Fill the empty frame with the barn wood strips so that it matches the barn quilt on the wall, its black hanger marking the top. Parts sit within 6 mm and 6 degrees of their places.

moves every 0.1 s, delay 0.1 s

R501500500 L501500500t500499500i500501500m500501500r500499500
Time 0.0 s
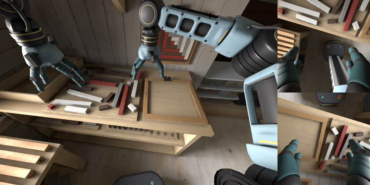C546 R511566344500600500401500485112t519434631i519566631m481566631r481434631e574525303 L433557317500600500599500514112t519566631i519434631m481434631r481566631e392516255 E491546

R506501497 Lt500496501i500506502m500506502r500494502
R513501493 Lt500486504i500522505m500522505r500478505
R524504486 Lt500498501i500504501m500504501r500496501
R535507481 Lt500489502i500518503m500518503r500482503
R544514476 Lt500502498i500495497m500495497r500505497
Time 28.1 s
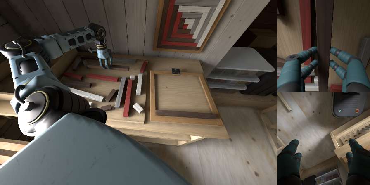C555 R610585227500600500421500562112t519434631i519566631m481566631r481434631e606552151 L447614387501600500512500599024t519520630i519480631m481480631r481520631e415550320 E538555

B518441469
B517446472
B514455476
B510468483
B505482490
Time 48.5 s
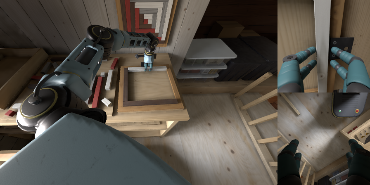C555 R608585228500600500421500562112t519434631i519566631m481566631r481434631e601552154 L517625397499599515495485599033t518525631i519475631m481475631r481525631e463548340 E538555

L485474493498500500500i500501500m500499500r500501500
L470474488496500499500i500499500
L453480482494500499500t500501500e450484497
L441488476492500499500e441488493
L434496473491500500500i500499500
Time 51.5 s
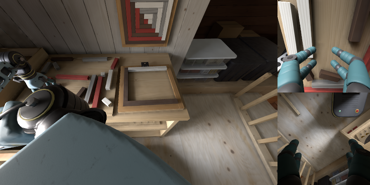C555 R609585228500600500421500562112t519434631i519566631m481566631r481434631e602552155 L369617331501600500496500600035t518526631i519475631m481474631r481525631e390559259 E538555

L442501470
L450501474
L462501480
L473501486
L485500492
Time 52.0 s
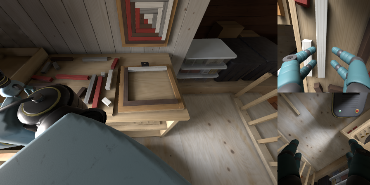C555 R609585228500600500421500562112t519434631i519566631m481566631r481434631e602551155 L348617320501600500496500600035t518526631i519475631m481474631r481525631e389550257 E538555

L493500496
hold
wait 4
L501500501
L502500501
hold
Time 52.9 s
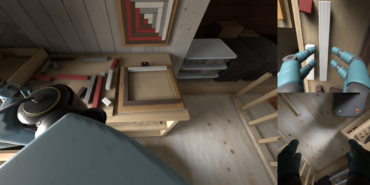C555 R609585228500600500421500562112t519434631i519566631m481566631r481434631e602551155 L345617319500600500496500600035t518526631i519475631m481474631r481525631e389550258 E538555

hold
hold
L501508500i500501500m500502500r500499500
L501516500500501500500t500497500i500506499m500507499r500493499
L501522500t500501500i500501500m500501500r500499500
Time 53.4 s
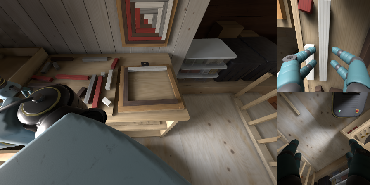C555 R609585228500600500421500562112t519434631i519566631m481566631r481434631e602551155 L345620319500600500496500600033t518525631i519476631m481476631r481524631e389551258 E538555

L500522500t500500501i500499500m500499500r500501500
L500517500e500511502
L500513500
L501508501
L501506501
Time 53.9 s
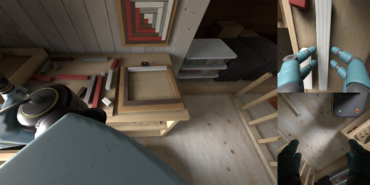C555 R609584228500600500421500562112t519434631i519566631m481566631r481434631e602551155 L345626319500600500496500600034t518525632i519475631m481476631r481524631e389554259 E538555

L501505502
L500504501t500494499i500504500m500505500r500495500
L500503501
L500502500t500494500i500504500m500505500r500495500
Lt500501500i500499500m500499500r500498500
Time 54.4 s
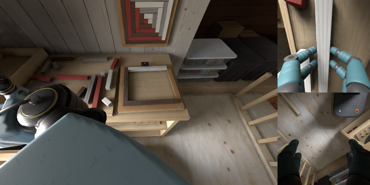C555 R609584228500600500421500562112t519434631i519566631m481566631r481434631e602551155 L345628320500600500496500600027t518521631i519478631m481478631r481521631e389555260 E538555

Lt500496498i500507498m500508497r500493498
Lt500491496i500514495m500516494r500486495
Lt500487495i500520493m500521492r500481492
Lt500488496r500481493
hold
L500494500
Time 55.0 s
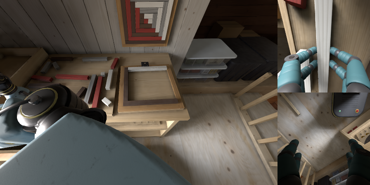C555 R609584228500600500421500562112t519434631i519566631m481566631r481434631e602551155 L345629320500600500496500600024t518519630i519479630m481479631r481520630e389555260 E538555

L500485500
L505474503
L514466507500501500500
L529466515500505500500
L544474522500509500500e500488496
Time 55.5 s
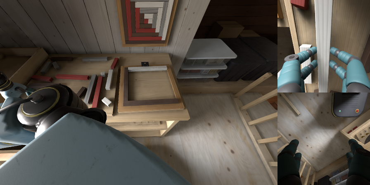C555 R609584228500600500421500562112t519434631i519566631m481566631r481434631e603551155 L349619322499600500498500600024t518519630i519479630m481479631r481520630e389550258 E538555

L557484528500513499500e500494500
L564493530500515499500e500499504
L567497529500516499500e498500509
L568499527500516499500e498499512
L569499525500516499500e497500515
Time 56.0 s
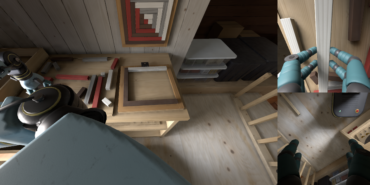C555 R609585228500600500421500562112t519434631i519566631m481566631r481434631e602552155 L374616333499600500518500598024t518519630i519479630m481479631r481520630e389549259 E538555

L570500524500516499500
L571500522500516499500
L572500520500516499500e497501526
L572500518500516499500e498502529
L572500517500516499500e499503534
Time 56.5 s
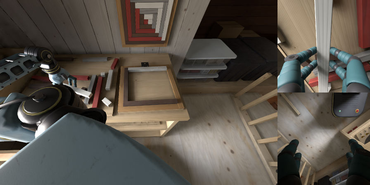C555 R609585228500600500421500562112t519434631i519566631m481566631r481434631e602552155 L400616341499600500538500593024t518519630i519479630m481479631r481520630e388549266 E538555

L572500516500516499500e500503539
L573499515500516499500e503503544
L573499513500516499500e506503547
L573499512500516499500e509503551
L572500510500516499500
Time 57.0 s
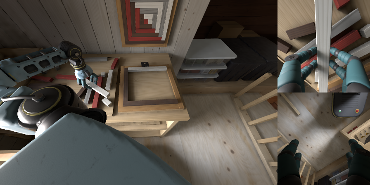C555 R608585228500600500421500562112t519434631i519566631m481566631r481434631e602552155 L430616348499600500558501582024t518519630i519479630m481479631r481520630e388549282 E538555

L572500510500516499500
L573499509500516499500
L573499509500516499500
L573499508501516499500
L573499508501516499500
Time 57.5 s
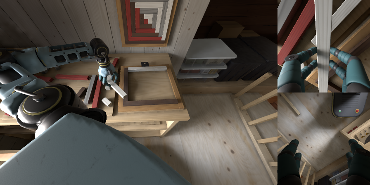C555 R608585228500600500421500562112t519434631i519566631m481566631r481434631e602551155 L459615352499600499575501567024t518519630i519479630m481479631r481520630e397550306 E538555

L573499507501515499500
L573499507500515499500
L573499507500516499500e555501545
L572499507500516499500e560499540
L572499508501516499500
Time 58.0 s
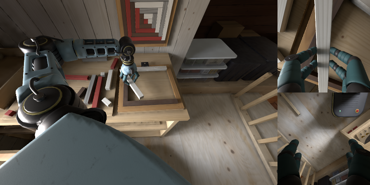C555 R608585228500600500421500562112t519434631i519566631m481566631r481434631e602551155 L489616355499600499588501548024t518519630i519479630m481479631r481520630e416551327 E538555

L572498508501516499500
L573499509501516499500
L573499509501516499500
L572502510501515499500
L572505511501515498500
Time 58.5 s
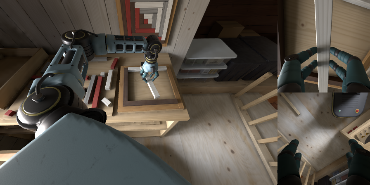C555 R608585228500600500421500562112t519434631i519566631m481566631r481434631e602552155 L522616359499600499597501525024t518519630i519479630m481479631r481520630e449552340 E538555

L567507511501515498500
L559506511501513498500
L547504509501511499500
L535502507501508499500
L522500505
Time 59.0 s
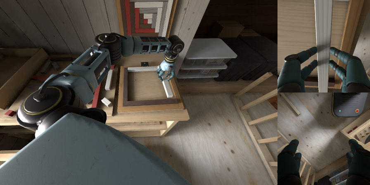C555 R608585228500600500421500562112t519434631i519566631m481566631r481434631e601552154 L544618362499600499600501509024t518519630i519479630m481479631r481520630e471554338 E538555

L511499503
hold
L500499501
L499499500501500499500
hold
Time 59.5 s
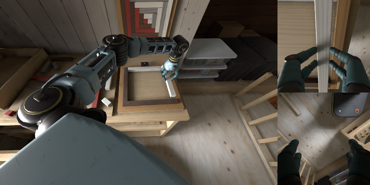C555 R608585228500600500421500562112t519434631i519566631m481566631r481434631e601552154 L549618363500600500600500506024t518519630i519479630m481479631r481520630e477554336 E538555

hold
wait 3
L498499500
L497499500
hold
hold
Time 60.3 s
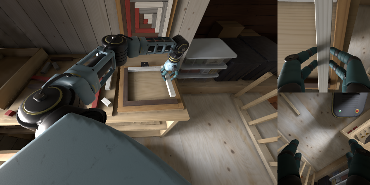C555 R608585228500600500421500562112t519434631i519566631m481566631r481434631e601552154 L548618363500600500600500506024t518519630i519479630m481479631r481520630e477554337 E538555

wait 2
L499502500502501500500
L499505501504501500500
L499509501
L499511500
L499509497
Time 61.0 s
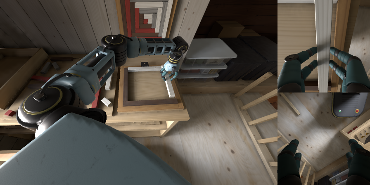C555 R608585228500600500421500562112t519434631i519566631m481566631r481434631e601552154 L548620364500600503600500505024t518519630i519479630m481479631r481520630e477555337 E538555

L499506496
L499505496499500500500
L499508498498500500500
L499512500497500500500
L499515502497500500500
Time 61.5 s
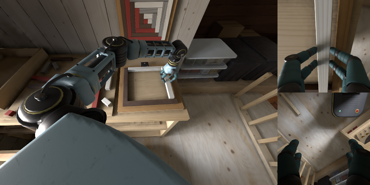C555 R608585228500600500421500562112t519434631i519566631m481566631r481434631e601552154 L549624363500600502600500505024t518519630i519479630m481479631r481520630e477557336 E538555

L499511502t500490497r500481493
hold
hold
hold
hold
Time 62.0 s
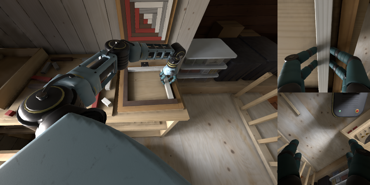C555 R608585228500600500421500562112t519434631i519566631m481566631r481434631e601552155 L549627363500600500600500505024t518520630i519479630m481479631r481520631e478558336 E538555

L498500500t500495499i500510497m500510497r500490497
L497499500500500499500t500499500i500499500m500499500r500501500
L497498500500500492500t500502500i500498500m500498500r500502500
L498495500501500485500t500503500i500497500m500497500r500503500
L502495500501500486500
L507496500
L512498500500500496500r500502500
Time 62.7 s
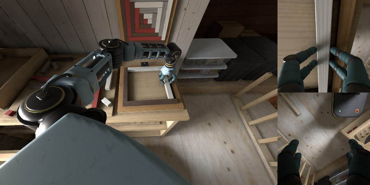C555 R608585228500600500421500562112t519434631i519566631m481566631r481434631e601552154 L549626363511599501599489505031t518523631i519476630m481476631r481523631e471558338 E538555

L513499500r500501500
L510499500
L505499500500500500500
L502499500
Li500501500
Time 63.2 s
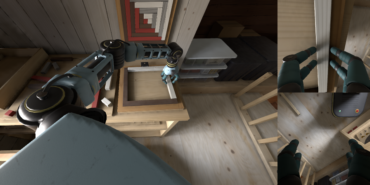C555 R608585228500600500421500562112t519434631i519566631m481566631r481434631e601552154 L553626364514599501599486505032t518523631i519475630m481475631r481524631e474559337 E538555

hold
hold
L498499499i500502500
L496497499
L495489499i500503500
L494481499
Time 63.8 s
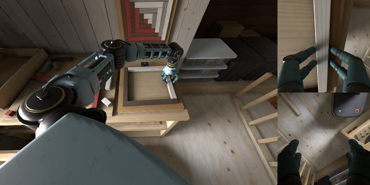C555 R608585228500600500421500562112t519434631i519566631m481566631r481434631e601552154 L553626364514599501599486505031t518523631i519476631m481475631r481524631e473559337 E538555

L484474497500500502500t500501500i500500499
L470474494500500504500t500503500i500496500m500498500r500503500
L453480492499500506500t500503500e461486507
L441488490499500507500t500503500e454488506
L434495488499500508500m500498500e449490503
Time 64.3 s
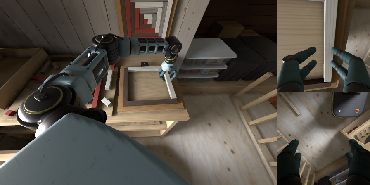C555 R608585228500600500421500562112t519434631i519566631m481566631r481434631e601552154 L545617362512599501599488505035t518526631i519475630m481474631r481526631e465554339 E538555

L431498487499500508500
L430500487498500507500
L430500487498499506500
L430500487
L430500487
